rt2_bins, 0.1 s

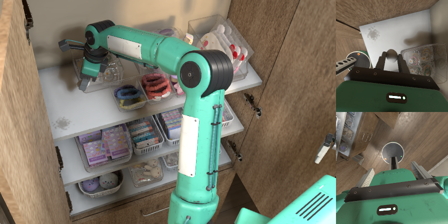R 326 -34 257, 0 0 -100, 0 -100 0, 110. L 404 726 111, -11 28 -95, 93 37 0, 34. Camera -344 229 1090, 60 17 -78, 37 -92 9

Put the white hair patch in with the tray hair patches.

0 128 128 128 128 128 128 0 141 114 129 128 129 113 188
